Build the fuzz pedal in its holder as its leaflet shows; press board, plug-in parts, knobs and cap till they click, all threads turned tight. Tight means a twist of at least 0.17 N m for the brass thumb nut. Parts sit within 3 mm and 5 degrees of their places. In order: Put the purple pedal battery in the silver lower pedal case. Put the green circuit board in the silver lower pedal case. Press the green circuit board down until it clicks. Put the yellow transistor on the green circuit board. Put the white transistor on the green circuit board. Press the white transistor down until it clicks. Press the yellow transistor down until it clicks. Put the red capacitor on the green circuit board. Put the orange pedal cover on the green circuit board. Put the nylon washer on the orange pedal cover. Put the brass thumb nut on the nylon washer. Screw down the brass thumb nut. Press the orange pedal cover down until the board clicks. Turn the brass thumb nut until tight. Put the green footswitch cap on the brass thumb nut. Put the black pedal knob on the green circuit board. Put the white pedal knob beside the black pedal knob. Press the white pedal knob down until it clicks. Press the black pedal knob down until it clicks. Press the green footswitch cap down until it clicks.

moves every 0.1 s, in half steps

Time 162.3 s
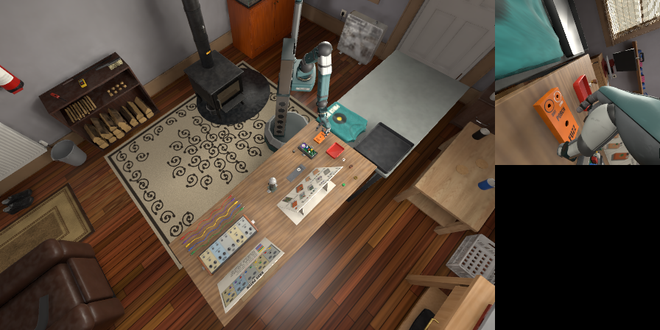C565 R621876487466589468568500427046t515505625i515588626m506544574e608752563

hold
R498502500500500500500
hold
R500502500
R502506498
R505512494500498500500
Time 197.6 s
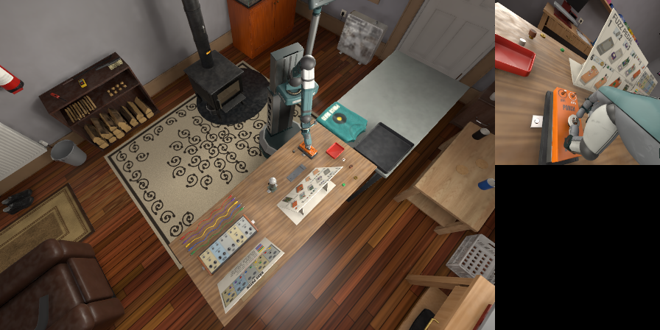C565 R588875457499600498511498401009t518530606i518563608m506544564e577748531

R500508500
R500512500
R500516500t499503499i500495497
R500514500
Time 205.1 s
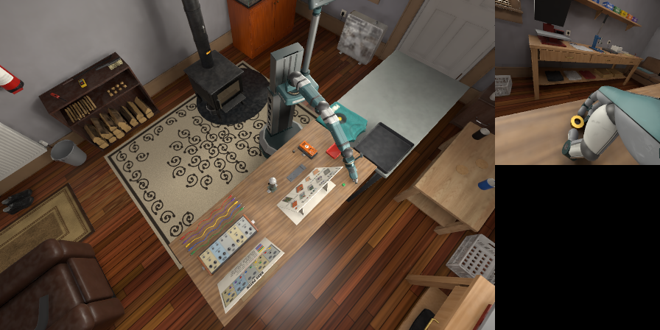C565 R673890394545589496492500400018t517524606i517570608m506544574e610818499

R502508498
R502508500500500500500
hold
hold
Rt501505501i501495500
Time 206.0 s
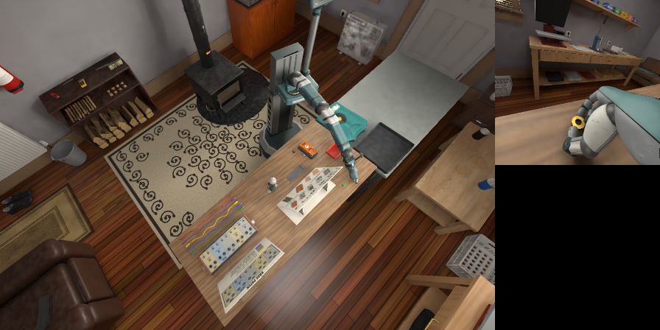C565 R673890394546589496493499400012t518528607i518565608m506544574e611818499

Rt499498499i500499499
Rt499501499i500498499m500500498
R500508500t499502499i500498498m500500497
Rm500500497
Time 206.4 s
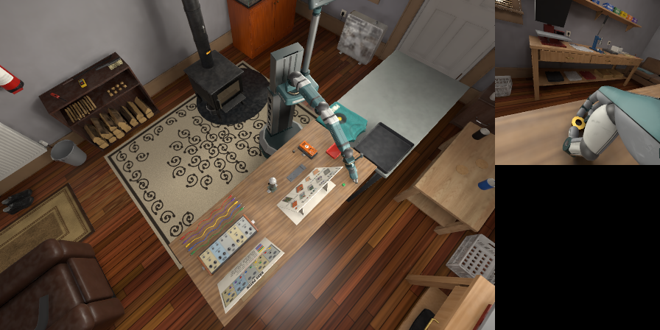C565 R673890393546589496493499400011t518527606i518564607m506544572e611819499

R500508500t500504499i501496499m500500497
Rm500500497
Rm500500497
Ri500495499m500500497
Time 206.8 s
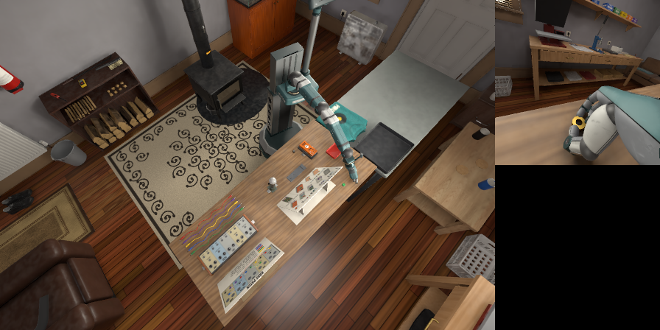C565 R673890393546589496493499400010t518529606i518563607m506544569e611819499

hold
Rm500500497
hold
Rt499502499m500500497
hold
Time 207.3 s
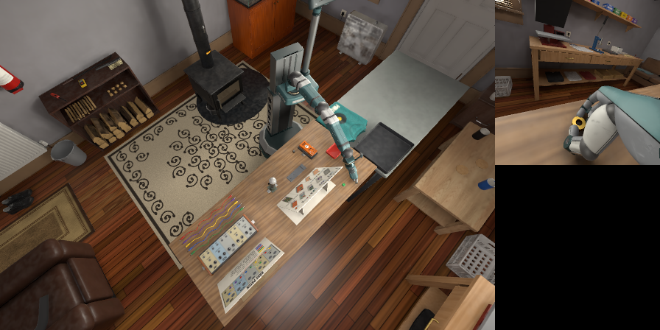C565 R673890393546589496493499400009t518529606i518563608m506544565e611819499

R500500500
R500490500m500501499
R500482500
R496476502
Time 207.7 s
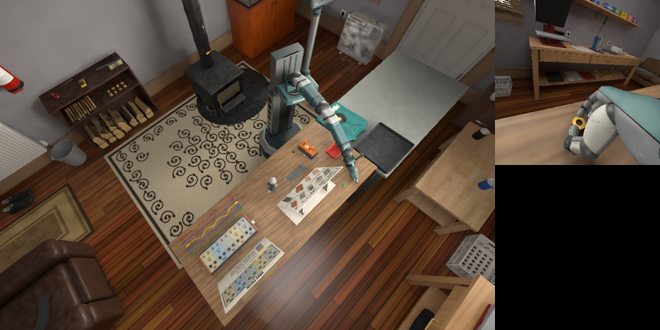C565 R673888393545589496493499400010t518530606i518564608m506545563e611817499

R477474518498502500500
R455472536498504498500
R434462552498506498500
R425460561498506500500
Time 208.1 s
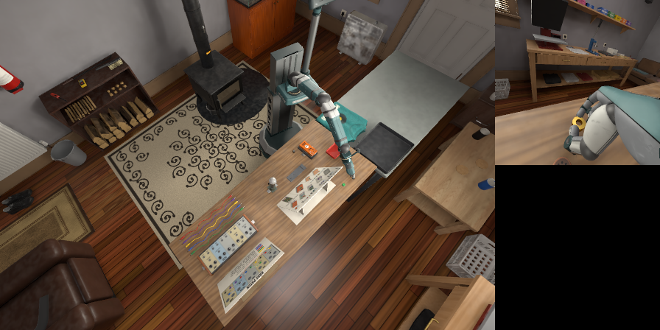C565 R664881400546588493490497401010t518530606i518564608m506545563e607795502

R419462563498506500500
R419468565498506500500
R417474565498508500500
R415480565500508500500
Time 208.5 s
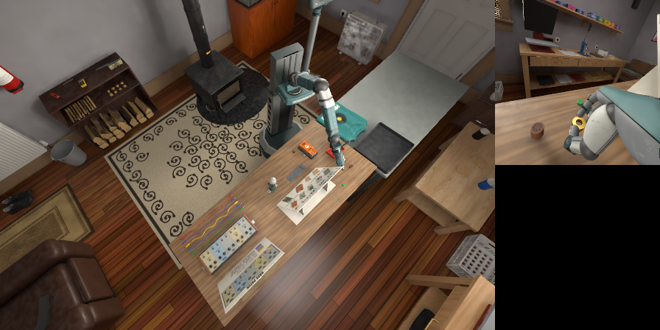C565 R647873414547588488484495401010t518530606i518564608m506545563e599773510

R415484565502510500500
R415486565502510502500
R415488565502510502500
R415490565502510502500
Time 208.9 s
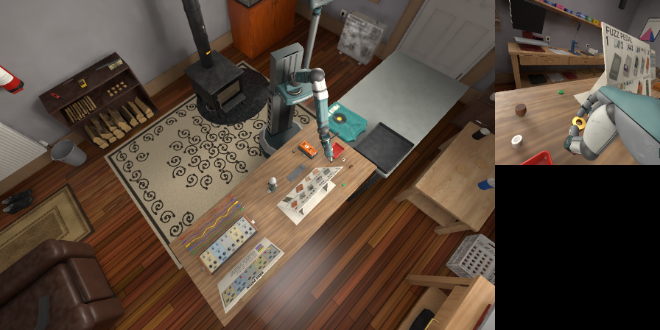C565 R628869428546588485477495403010t518530606i518564608m506545563e590760519

R413494566502512502500
R413498566504512502500
R413504566506514501500
R415510563506514501500
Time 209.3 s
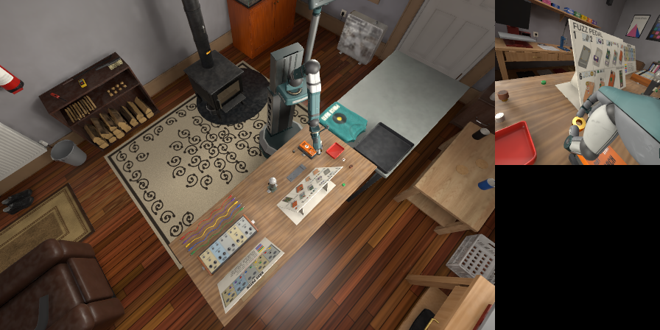C565 R609868442543588482468497405010t518530606i518564608m506545563e583752527

R419514559506514501500
R424516555506514501500
R437516543506512501500
R455514532504508502500
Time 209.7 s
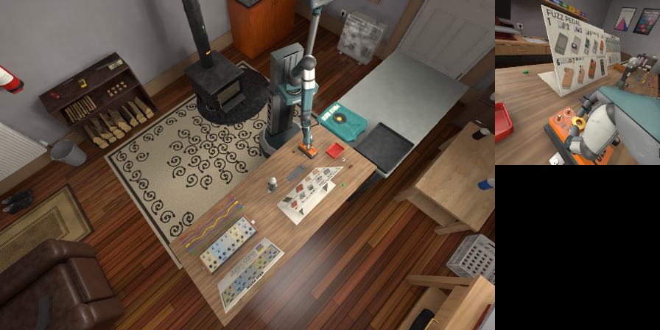C565 R594871454541589481458500409010t518530606i518564608m506545563e577748531

R473508516502504502500
R488504505502502500500
Ri501495497
hold
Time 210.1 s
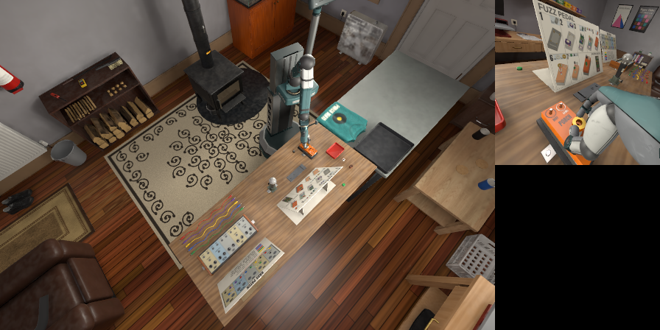C565 R591872456540590481456501410010t518530606i518564608m506545563e576748532

hold
hold
R500512500
R500520500498500500500
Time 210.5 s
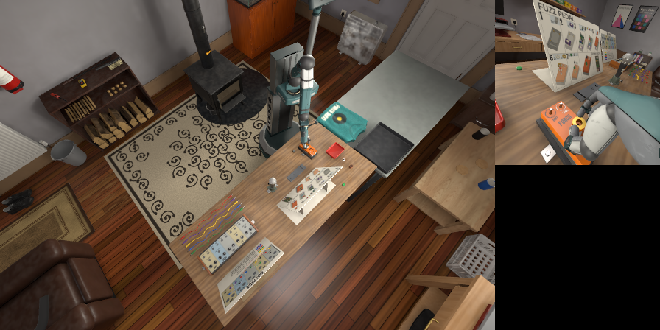C565 R591872456540590481456501410010t518530606i518564608m506545563e576748531

R500516500
hold
hold
hold
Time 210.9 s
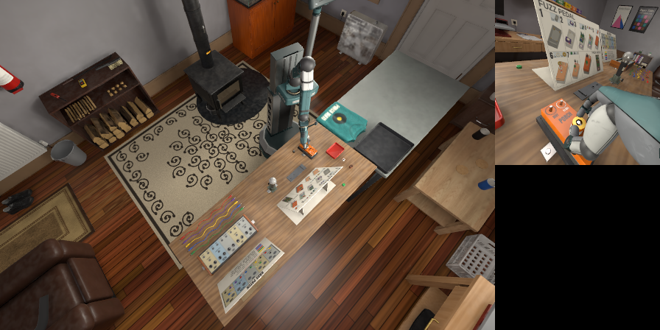C565 R591874457540589480456500410010t518530606i518564608m506545563e576749530

R498502498500502498500
hold
R500504500
hold
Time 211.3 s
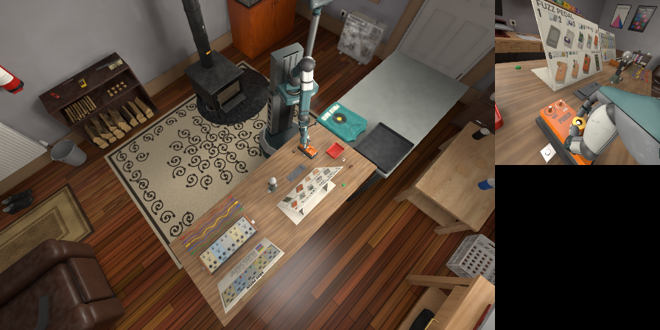C565 R590874456541589480456500410010t518530606i518564608m506545563e576750529

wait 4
R500504498
hold
R500504500
R500502502
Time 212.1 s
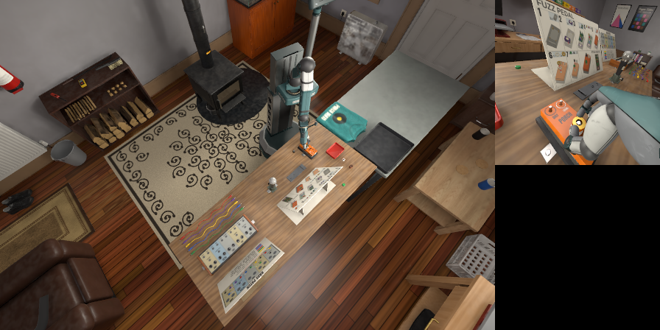C565 R590875456541589480456500410010t518530606i518564608m506545563e576750529

hold
hold
R498504500
hold
R500504498
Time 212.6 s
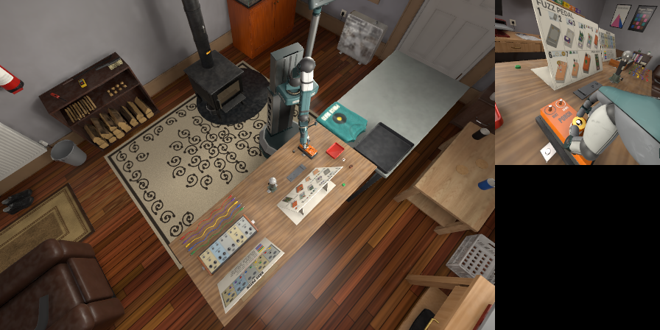C565 R590875456541589480455500410010t518530606i518564608m506545563e576750529

hold
R502506500
R500508502
hold
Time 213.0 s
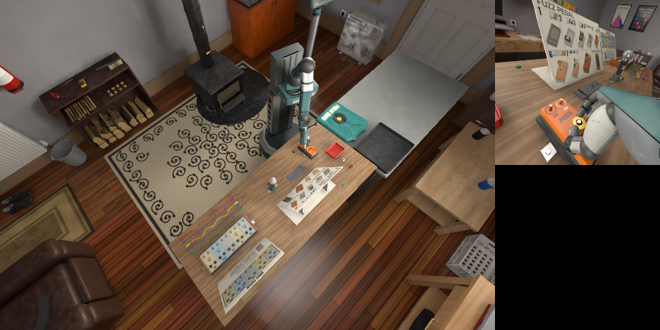C565 R591875456541589480456500410010t518530606i518564608m506545563e576750528

hold
hold
R500504500t500501500i501497499
Rt499500500i500499500
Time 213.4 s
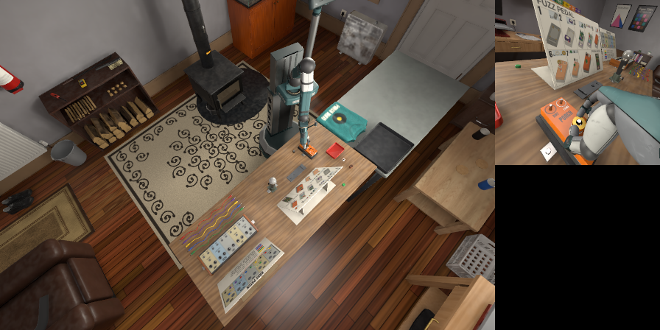C565 R590876456541589480456500410010t518530606i518564608m506545563e576750528

Rt500498500i500502500
Rt499496500i499504500
hold
hold
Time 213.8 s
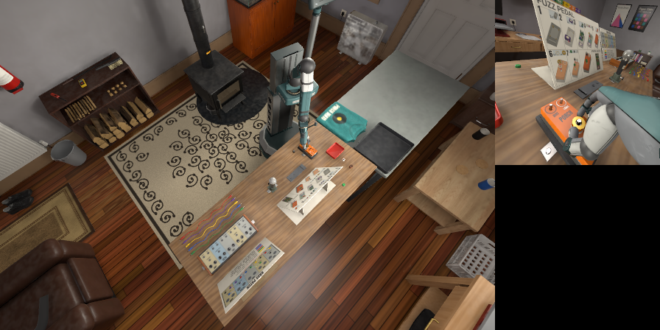C565 R590876456541589480456500410015t517526606i517567608m506545563e576751528

Rt500499500m500499504
Rm500498507
Rm500498508
Rm500500506
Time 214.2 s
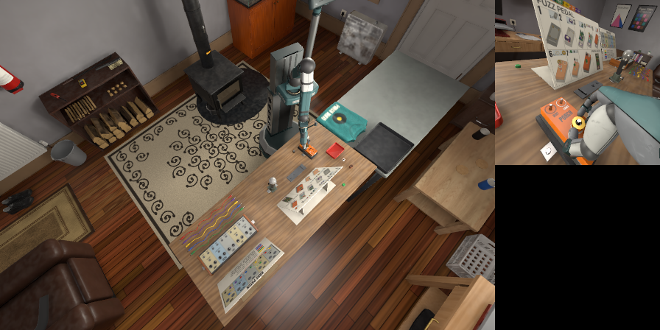C565 R590876456541589480456500410015t517525606i517568608m506543569e576751528

Rm500501504
Rm500501503
hold
R500502500502496504500
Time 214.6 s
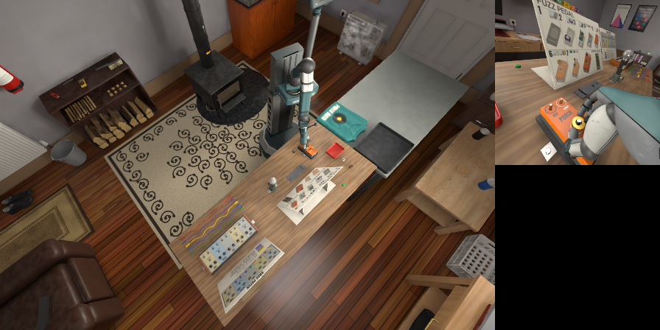C565 R590876456541589480456500410016t517525606i517568608m506544574e576751528

R500502500505486514500
R498502500508478519500
R498500500508476521500
R500500500508476521500
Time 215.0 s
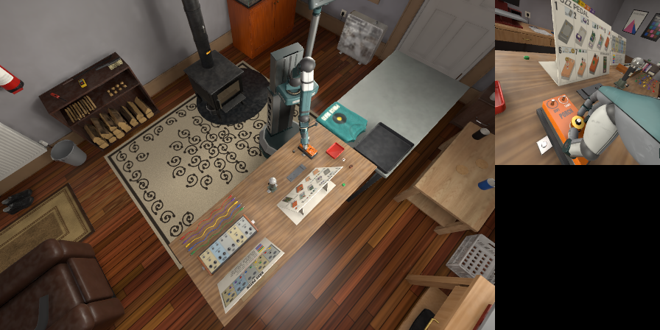C565 R590876457531594489468500405016t517525606i517568608m506544574e576750529

R500502500506476520500
R500502500504476520500
R500502500504474520500
R500500500504474520500
